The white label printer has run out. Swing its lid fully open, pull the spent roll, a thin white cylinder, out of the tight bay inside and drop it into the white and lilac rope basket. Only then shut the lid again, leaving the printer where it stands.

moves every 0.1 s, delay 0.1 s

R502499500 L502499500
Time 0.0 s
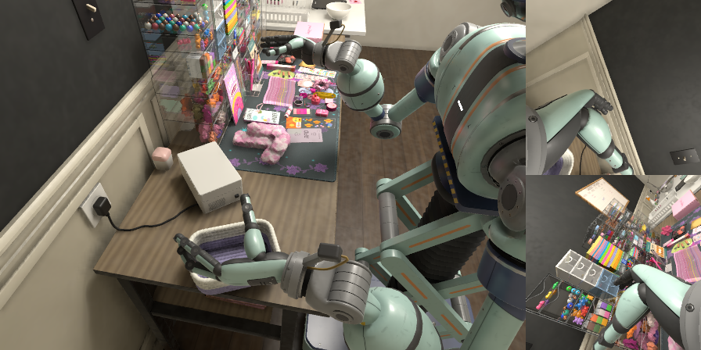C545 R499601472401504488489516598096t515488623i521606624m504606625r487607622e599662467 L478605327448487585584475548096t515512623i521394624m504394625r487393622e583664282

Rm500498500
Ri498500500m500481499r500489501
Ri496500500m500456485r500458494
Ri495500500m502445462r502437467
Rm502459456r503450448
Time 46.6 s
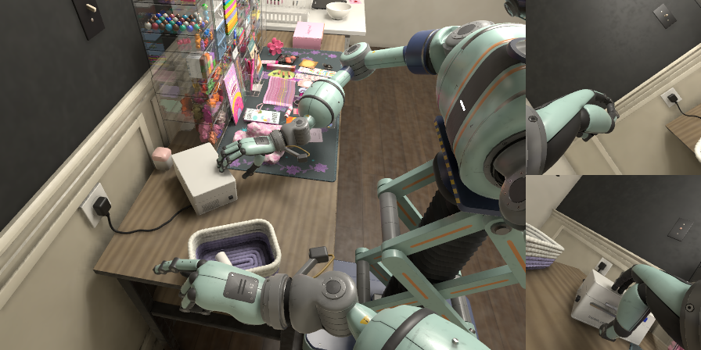C545 R475669420440578484425438478069t515508624i521590625m504593625r487587622e575623494 L470621304440579512577562485000t533422594i529390621m505459564r490463559e575580234

R511519503i500485500m500478499r500495500
R513519504i500483500m500475498
R513519504i500482500m500474498r500494499
Ri500481500m501472497
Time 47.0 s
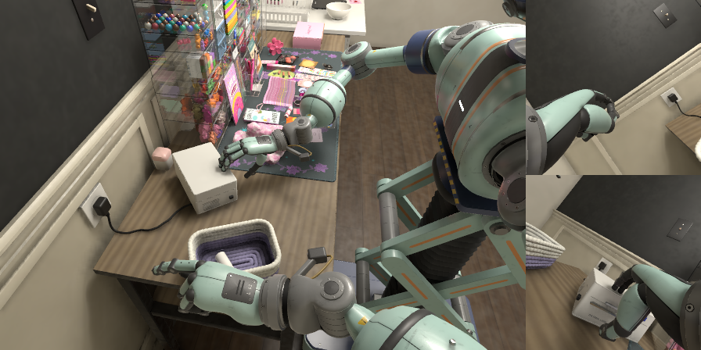C545 R477669421440578484425438478070t515508624i521591625m504594626r487587622e576623495 L470621304440579512577561485000t533422594i529390621m505459564r490463559e575579234

Ri500481499m501470496
R505520500i500480499m501469495r501498500 L501501498
Rm501469494
Ri500480499m501468494r501500501
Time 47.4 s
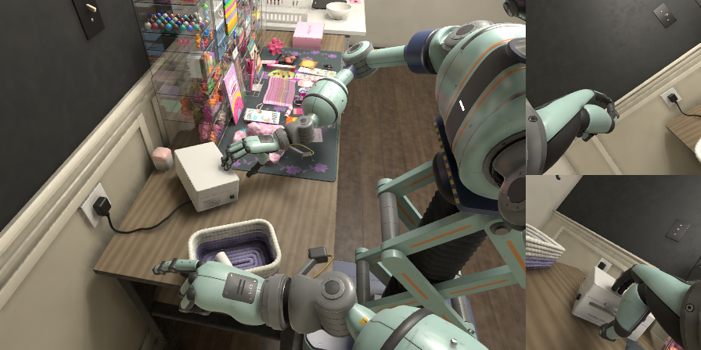C545 R478668421440578484425438478068t515508624i521589625m504592626r487583621e577623496 L470621304440579512577561485000t533422594i529390621m505459564r490463559e575579234

R503521499m501468494r500502501
R501521499i499480498m501468493r500503501
R500521498m501468493
R500521498i499481498
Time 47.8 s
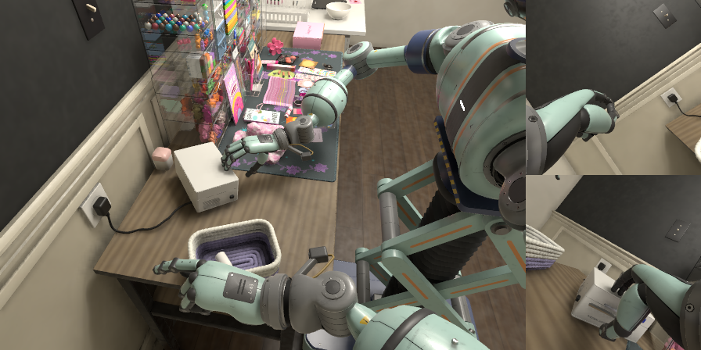C545 R477668421439578483425437478063t515508624i521585625m503587625r488585622e577623496 L470621304440579512577562485000t533422594i529390621m505459564r490463559e575580234

R499522499
R500522499
R500522499i500484499
R500522500i500485499m501473494
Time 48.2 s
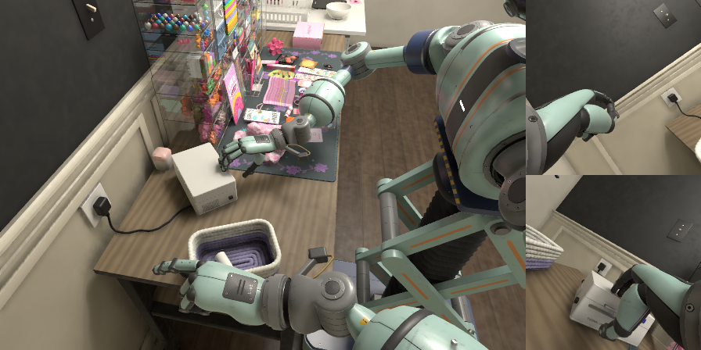C545 R475667420440578484425437478059t515508624i521581625m504583624r488585622e575623494 L470621304440579512577562485000t533422594i529390621m505459564r490463559e575580234

Ri500487499m501475495
Ri500489499m501477496
Ri500491499m501479497
Ri499492500m501480498
R503522500t500501500
R504514501t500497501i499497501m501484500r500504499
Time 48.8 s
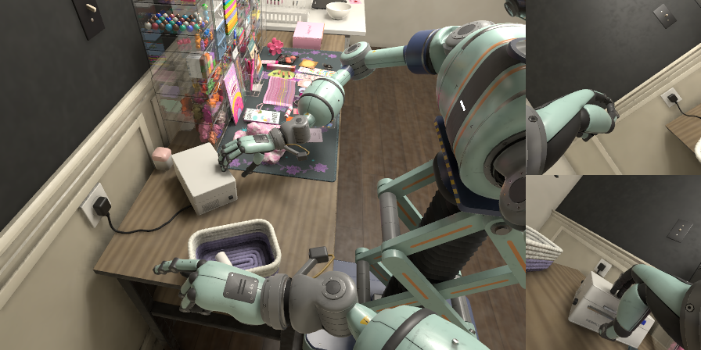C545 R475667420440578484425437478058t515508624i521580625m504581623r488585622e575623494 L470621304440579512577562485000t533422594i529390621m505459564r490463559e575580234

R504502501t500494500i499502501m501488501r500507499
R505488501t500491500i500508501m501494502r500510500e489479503
R507473501t500502500i500500499m500487499r500498500e490474505
R509461502t500501500i501505499m500500499r500498500e494472508
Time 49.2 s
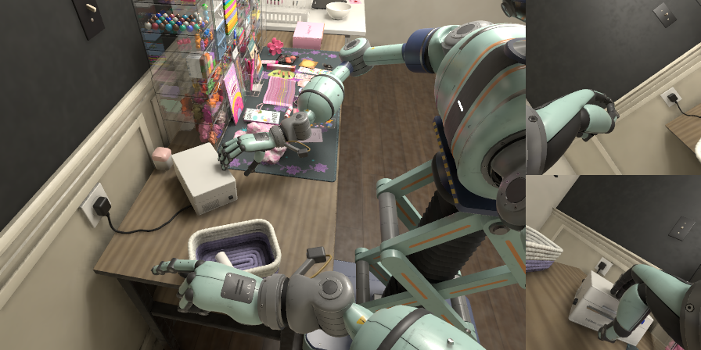C545 R476665420443581484422441478063t515503624i520583627m505577626r488592621e574619496 L469621304440579512578561485000t533422594i529390621m505459564r490463559e575580234

R514460502500500500500t500498500i500508499m499516500r500501500e500477509
R521466505500500502500t500492500i500513500m499524500r500508500e508483511
R526471507499500503500t500490500i500512500m499522500r500510500e515488513
R530476509499500504500t500490499i500510499m500516499r500510500e519492513
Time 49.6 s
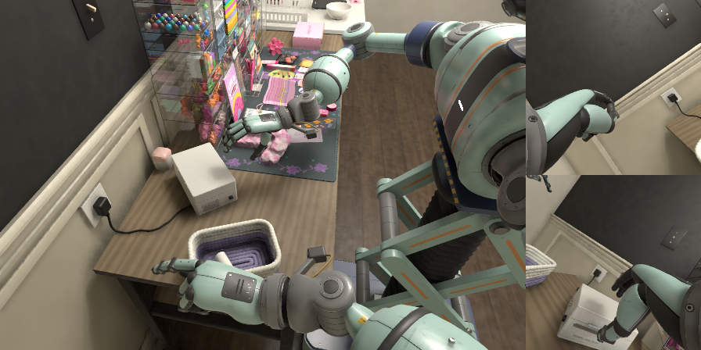C545 R481650422443581484422441478075t515500625i521593626m504588626r488594622e576609502 L470621304440579512577561485000t533422594i529390621m505459564r490463559e575579234

R532477508499500504500t501491498i500509498m500512499r500508500
R528482507499500503500r500506500
R521486505499500503500m500503500
R511493503t500499500
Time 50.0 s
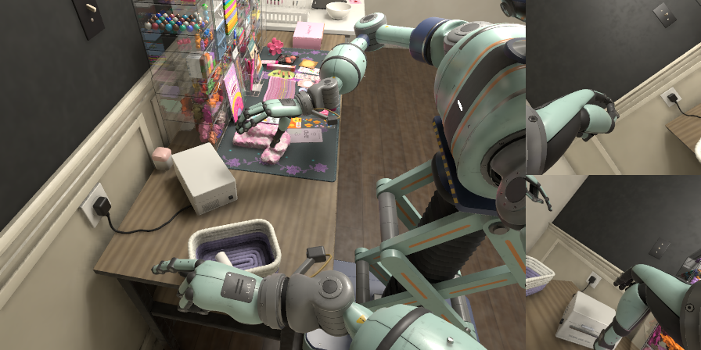C545 R494640426439577483426436479096t515488623i521606624m504606625r488606622e588605509 L470621304440579512577561485000t533422594i529390621m505459564r490463559e575579234

R504498500
R501500499
hold
hold
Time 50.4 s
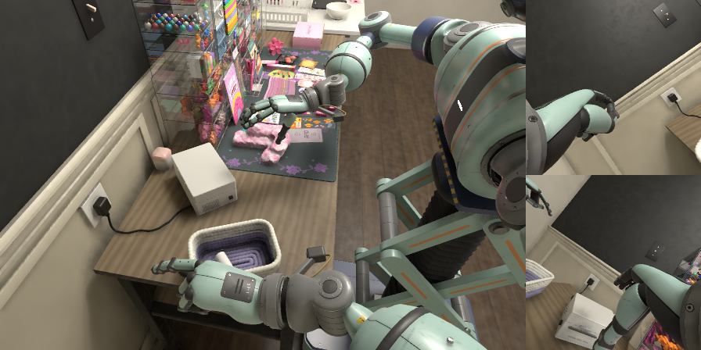C545 R496638426438576483426435479096t515488623i521606624m504606625r488607622e589605509 L470621304440579512578561485000t533422594i529390621m505459564r490463559e575579234

hold
hold
hold
hold
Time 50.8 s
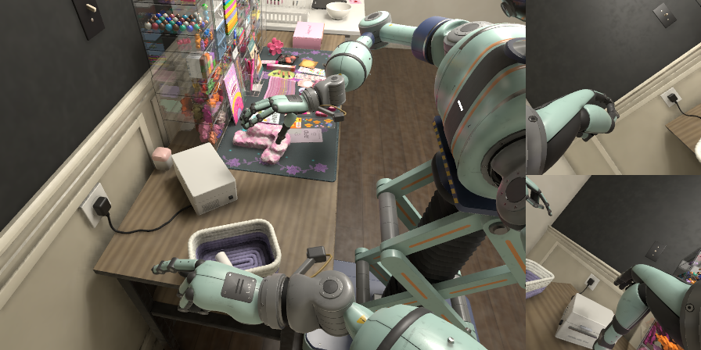C545 R496638426438576483426435479096t515488623i521606624m504606625r488607622e589605509 L470621304440579512577561485000t533422594i529390621m505459564r490463559e575579234

hold
hold
hold
hold
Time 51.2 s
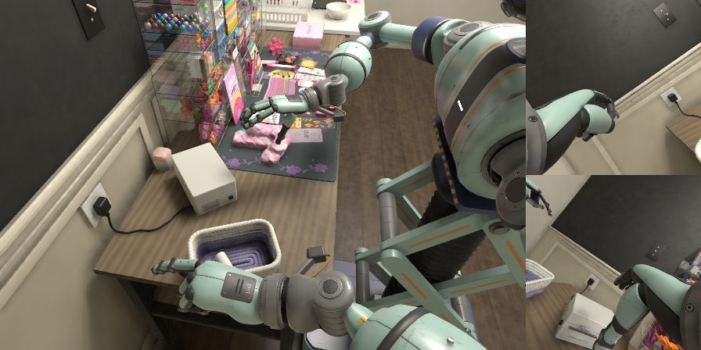C545 R496638426438576483426435479096t515488623i521606624m504606625r488607622e589605509 L470621304440579512577561485000t533422594i529390621m505459564r490463559e575579234

hold
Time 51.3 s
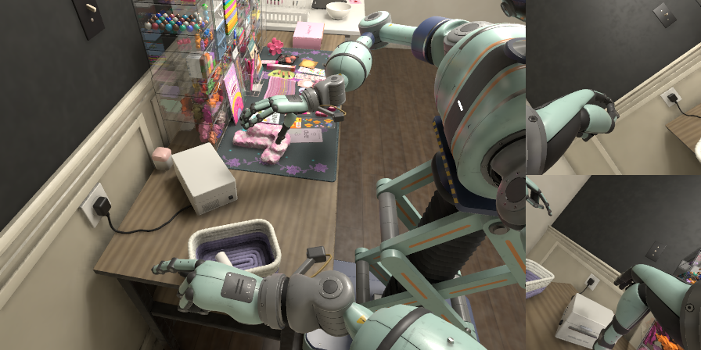C545 R496638426438576483426435479096t515488623i521606624m504606625r488607622e589605509 L470621304440579512578561485000t533422594i529390621m505459564r490463559e575579234

hold
hold
hold
hold
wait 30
done
